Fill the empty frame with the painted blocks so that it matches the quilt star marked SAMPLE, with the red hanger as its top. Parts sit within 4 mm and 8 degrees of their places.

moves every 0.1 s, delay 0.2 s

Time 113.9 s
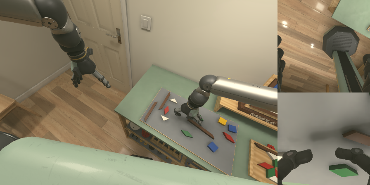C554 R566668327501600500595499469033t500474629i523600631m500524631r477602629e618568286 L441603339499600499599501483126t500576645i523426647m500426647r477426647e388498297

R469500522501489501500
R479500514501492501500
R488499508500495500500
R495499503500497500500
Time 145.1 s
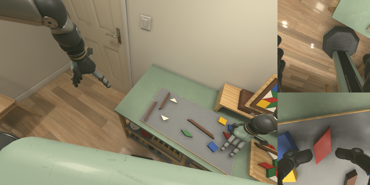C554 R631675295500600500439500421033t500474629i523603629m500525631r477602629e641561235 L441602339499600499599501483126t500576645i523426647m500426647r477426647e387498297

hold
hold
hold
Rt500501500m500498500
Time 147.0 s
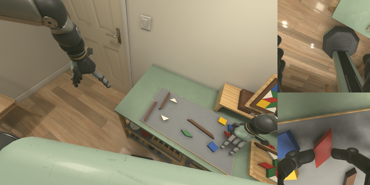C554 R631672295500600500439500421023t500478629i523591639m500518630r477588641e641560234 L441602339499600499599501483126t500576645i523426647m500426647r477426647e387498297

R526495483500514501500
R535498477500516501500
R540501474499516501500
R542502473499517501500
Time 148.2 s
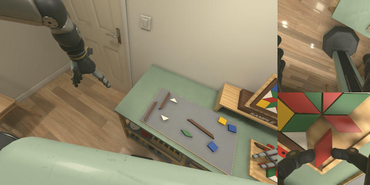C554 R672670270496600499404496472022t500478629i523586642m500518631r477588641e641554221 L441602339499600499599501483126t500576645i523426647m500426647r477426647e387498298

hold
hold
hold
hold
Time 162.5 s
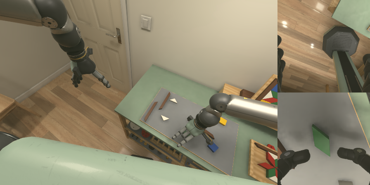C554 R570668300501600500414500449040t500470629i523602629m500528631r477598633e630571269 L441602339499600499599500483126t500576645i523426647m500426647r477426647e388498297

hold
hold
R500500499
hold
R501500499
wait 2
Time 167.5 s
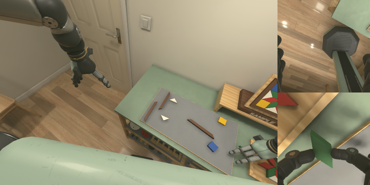C554 R645670274499600500404499470023t500478629i523582643m500518630r477583643e641551216 L441602339499600499599500483126t500576645i523426647m500426647r477426647e387498298

R536500486500504499500
R524500490500503500500
R515499493500502500500
R506499497
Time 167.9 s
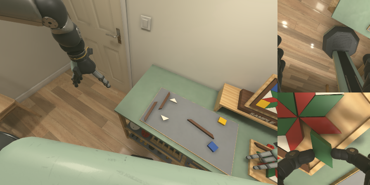C554 R664670267500600500403500476023t500478629i523582643m500518630r477582643e641550215 L441602339499600499599501483126t500576645i523426647m500426647r477426647e387498298

hold
hold
hold
hold
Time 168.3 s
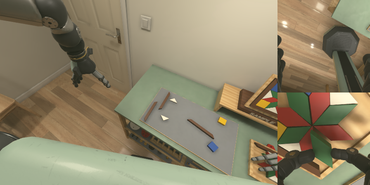C554 R669671266500600500403499478023t500478629i523582643m500518630r477582643e641551215 L441602339499600499599501483126t500576645i523426647m500426647r477426647e387498298

hold
R498498500
hold
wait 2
R498503500500500502500
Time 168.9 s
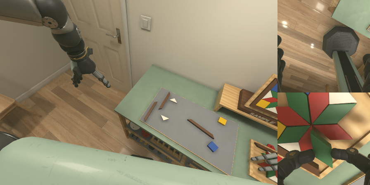C554 R668671266500600500403500478023t500478629i523582643m500518630r477582643e641551215 L441602339499600499599501483126t500576645i523426647m500426647r477426647e387498298

R498507502500501504500
R498508502
R498507500
R499505498
R500503497
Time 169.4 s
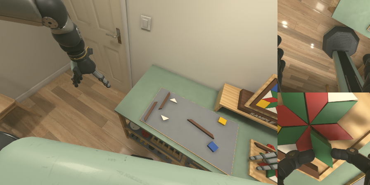C554 R668673267496600500402496479023t500478629i523582643m500518630r477582643e641553218 L441602339499600499599501483126t500576645i523426647m500426647r477426647e387498298

R500501497
R500501497
hold
hold
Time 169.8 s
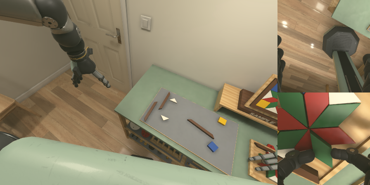C554 R668675266496600500402496479023t500478629i523582643m500518630r477582643e641553218 L441602339499600499599501483126t500576645i523426647m500426647r477426647e387498298

hold
R499499500t500502499m500497499
Rt500501500m500499500
Rt500499500m500501500
R499499499
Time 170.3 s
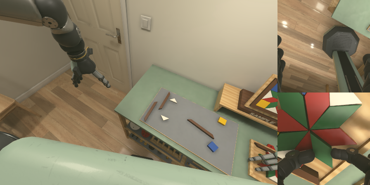C554 R668676266496600500402496479023t500478629i523582643m500518630r477582643e641553218 L441602339499600499599501483126t500576645i523426647m500426647r477426647e387498298

Rt500498500m500502500
Rt500496500i500509495m500505500r500509495
R499494499t500497500i500512493m500505500r500513491
R499489500i500513492m500504500r500513491
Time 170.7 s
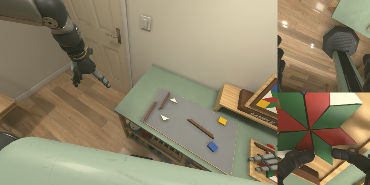C554 R668676266496600500402496479024t500477629i523582643m500519631r477582643e641553219 L441602339499600499599501483126t500576645i523426647m500426647r477426647e387498298

R495486503500499500500i500511492r500512491
R490485507500497500500i500509493
R482486514500495500500r500505496
R473488522500493500500r500503498
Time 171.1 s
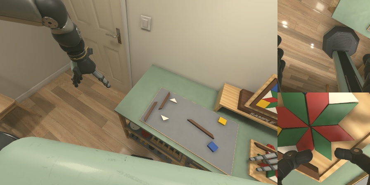C554 R668672266496600500403496478032t500474629i523596634m500524631r477597634e641552217 L441602339499600499599501483126t500576645i523426647m500426647r477426647e387498298

R464491530500491500500
R459494535500491499500i500501499
R457497536500491499500
R457498536500491500500r500501499
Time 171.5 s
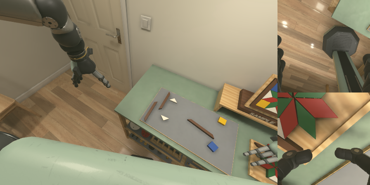C554 R657668276496600500405496468033t500474629i523602630m500524631r477603629e641552219 L441602339499600499599501483126t500576645i523426647m500426647r477426647e387498298

R456499537500491500500r500502498
R456499537500491500500
R458500536500491499500
R457500536501491499500e495513538
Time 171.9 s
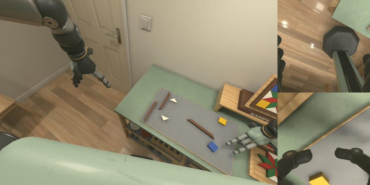C554 R639667292497600499410497456033t500474629i523602629m500524631r477601631e642557229 L441602339499600499599501483126t500576645i523426647m500426647r477426647e387498298

R457499536501491500500
R457499536500491500500
R456500536500491500500
R457499536500491500500
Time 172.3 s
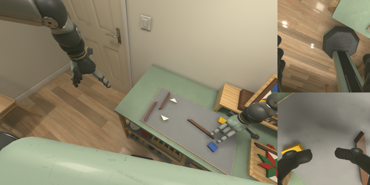C554 R621667307498600499417498444033t500474629i523602629m500524631r477601631e640563244 L441602339499600499599501483126t500576645i523426647m500426647r477426647e387498298

R457499536500491499500
R458499536501491499500e478506546
R457500535501491500500e475500547
R457499536501491500500e472500546
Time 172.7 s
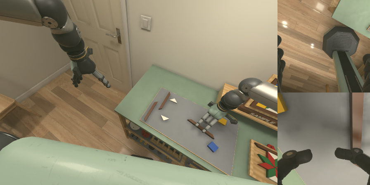C554 R603667324499600499426498433033t500474629i523602629m500524631r477601631e633569263 L441602339499600499599501483126t500576645i523426647m500426647r477426647e387498297

R458499536501491500500e468503544
R457499536501491500500
R458500535500491499500
R459500534500491499500
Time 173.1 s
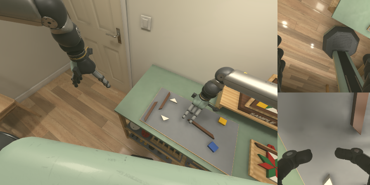C555 R585667340499600500436499424033t500474629i523602629m500524631r477601631e621570282 L441602339499600499599501483126t500576645i523426647m500426647r477426647e387498297

R464499530501492500500
R470499525501492500500
R480499517501494500500
R488499509501496500500
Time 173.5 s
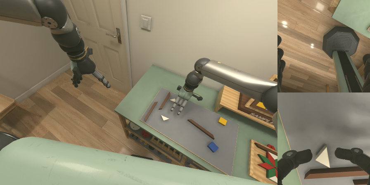C555 R568668354500600499446499416033t500474629i523602629m500524631r477601631e605571297 L441602339499600499599500483126t500576645i523426647m500426647r477426647e388498297

R495499503
hold
hold
hold
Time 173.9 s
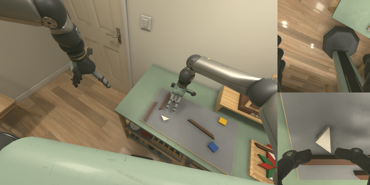C555 R562668360500600500452500412033t500474629i523602629m500524631r477601631e598571302 L441602339499600499599500483126t500576645i523426647m500426647r477426647e388498297

hold
hold
R501500499
R502500498
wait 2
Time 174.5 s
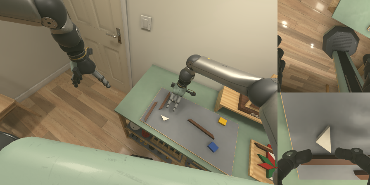C555 R562668360500600500452500412033t500474629i523602629m500524631r477601631e598571302 L441602339500600499599500483126t500576645i523426647m500426647r477426647e388498297

hold
R500506499
R499513499
R499516499
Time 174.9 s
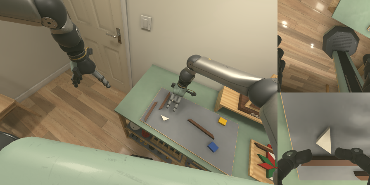C555 R562668360500600500452500412033t500474629i523602629m500524631r477601631e598571301 L441602339499600499599500483126t500576645i523426647m500426647r477426647e387498297

R500514499
R501511498
R500507499
hold
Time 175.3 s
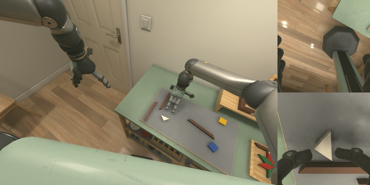C555 R562674360500600500452500412033t500474629i523602629m500524631r477601631e596574302 L441602339499600499599500483126t500576645i523426647m500426647r477426647e388498297

hold
hold
Rt500504500m500496500r500502498
Rt500505500m500495500
Rt500505500m500495500
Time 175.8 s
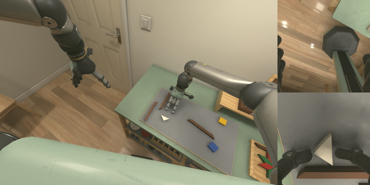C555 R562676360500600500452500412033t500474629i523602629m500524631r477601631e596575302 L441602339499600499599500483126t500576645i523426647m500426647r477426647e388498297

Rm500495500r500502498
Rt500503500m500495500
Rt500499499m500498499
Rt500501498i500497503m500496497r500500499
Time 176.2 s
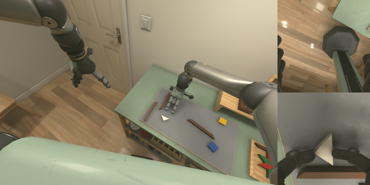C555 R562676360500600500452500412023t500478629i523602629m500519631r477600631e596575302 L441602339499600499599500483126t500576645i523426647m500426647r477426647e388498297

Ri500494505m500495497r500497503
R501498498t500504498i500494505m500495498r500495504
R501493498i500494505r500496503
R500488499i500494505r500496503
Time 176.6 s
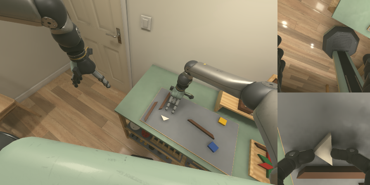C555 R562676360500600500452500412023t500477629i523600631m500518630r477598634e596575302 L441602339499600499599500483126t500576645i523426647m500426647r477426647e388498297

R500485499i500493505r500496503
R502485497500501500500i500496503r500496503
R506486494500503500500
R513489487500507500500i500498501r500499500
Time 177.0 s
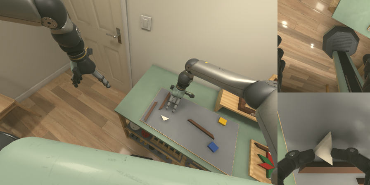C555 R562672360500600500452500412022t500478629i523593637m500518630r477593637e597573302 L441602339499600499599500483126t500576645i523426647m500426647r477426647e388498297

R521493480500512500500i500499500e523491487
R530496472500516500500e530488482
R536498466500517500500i500497502r500496502
R539501462499517501500i500495503r500494504
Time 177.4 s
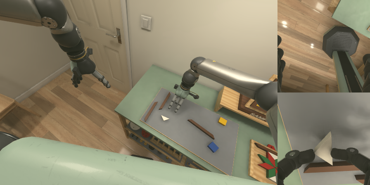C555 R567668355500600500443500418022t500478629i523589640m500518630r477590639e605571297 L441602339500600499599500483126t500576645i523426647m500426647r477426647e388498297

R540501461499517501500
R539501462500517500500
R539501462500517500500
R539500463500517500500i500498501
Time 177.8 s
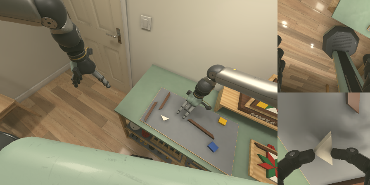C555 R583668340500600500424500435022t500478629i523586642m500518630r477585642e620569284 L441602339500600499599500483126t500576645i523426647m500426647r477426647e387498297

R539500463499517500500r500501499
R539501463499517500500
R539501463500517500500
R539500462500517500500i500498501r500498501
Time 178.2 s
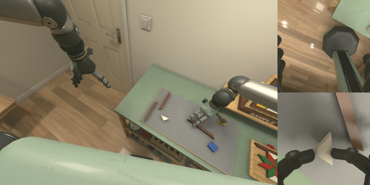C554 R600668324500600500410500457022t500478629i523584642m500518630r477584643e632567266 L441602339499600499599500483126t500576645i523426647m500426647r477426647e387498297

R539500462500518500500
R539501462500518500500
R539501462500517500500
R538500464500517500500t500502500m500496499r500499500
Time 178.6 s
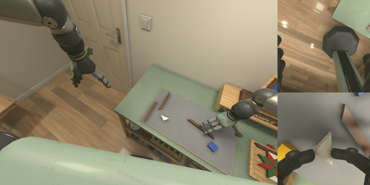C554 R617669308500600500402500482022t500478629i523582643m500518630r477584643e639564247 L441602339499600499599500483126t500576645i523426647m500426647r477426647e387498297

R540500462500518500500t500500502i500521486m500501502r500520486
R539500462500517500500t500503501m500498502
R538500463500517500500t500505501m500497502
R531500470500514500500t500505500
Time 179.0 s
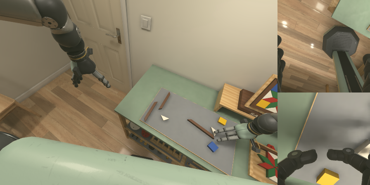C554 R634670292500600500400500509014t500481628i523586641m500512629r477587641e642558230 L441602339499600499599500483126t500576645i523426647m500426647r477426647e387498298

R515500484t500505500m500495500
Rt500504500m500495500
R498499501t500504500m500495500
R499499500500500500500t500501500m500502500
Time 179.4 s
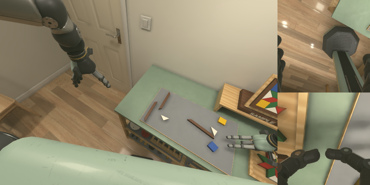C554 R646670281500600500404500527007t500485629i523602630m500510631r477602629e641554221 L441602339499600499599501483126t500576645i523426647m500426647r477426647e387498298

R498499501500501500500t500496500m500508500
R497499504500502500500t500492500m500512500
R494498513500505500500t500489500m500512500
R492497521500508500500t500488501m500512500
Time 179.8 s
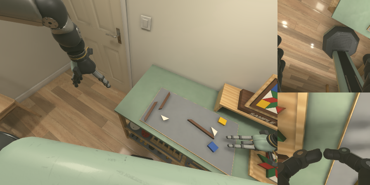C554 R646670281499600500404499528003t500488629i523602629m500509631r477603629e642554221 L441602339499600499599501483126t500576645i523426647m500426647r477426647e387498298

R489497529500509500500t500488501m500512500
R487498535500509499500t500489500m500511500
R486497538500509499500
R486497537500510500500
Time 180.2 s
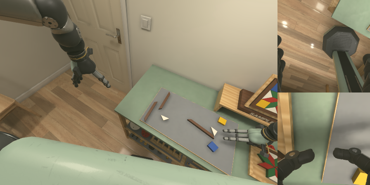C554 R643670289499600500407499538030t500475630i523602629m500523631r477603629e642557228 L441602339499600499599501483126t500576645i523426647m500426647r477426647e387498298

R486497536500510500500
R486497537500510500500
R487497534500510500500
R488498529500509500500
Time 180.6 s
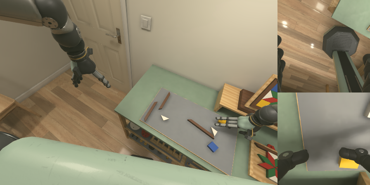C554 R638669306500600500414500550044t500468629i523602629m500530631r477603629e640563241 L441602339499600499599501483126t500576645i523426647m500426647r477426647e387498297

R491498520500507499500
R495498513501505499500
R498498506
hold
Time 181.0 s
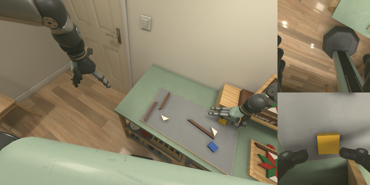C555 R633669318500600499421500561045t500468629i523602629m500531631r477603629e637566252 L441602339499600499599501483126t500576645i523426647m500426647r477426647e387498297

R499499499500500500500
hold
hold
hold
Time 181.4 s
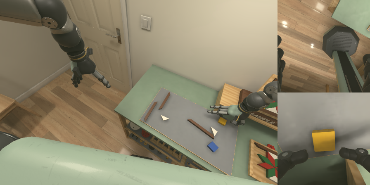C554 R633668320500600500423500563045t500468629i523602629m500531631r477603629e637567253 L441602339499600499599500483126t500576645i523426647m500426647r477426647e387498297

hold
R498498499
hold
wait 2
R499506500
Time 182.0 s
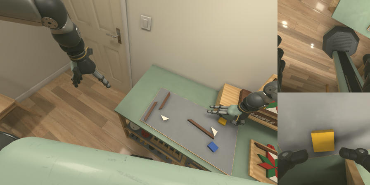C554 R633668320500600500422500563045t500468629i523602629m500531631r477603629e637567253 L441602339499600499599501483126t500576645i523426647m500426647r477426647e387498297

R499513500
R499516499e497504507
R499514499
R499510499
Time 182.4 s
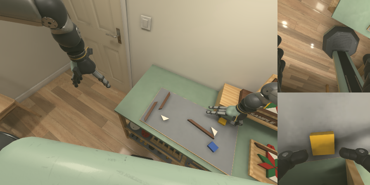C554 R632672321500600500422500563045t500468629i523602629m500531631r477603629e636568254 L441602339499600499599500483126t500576645i523426647m500426647r477426647e387498297

R499507499
R499503499
hold
hold
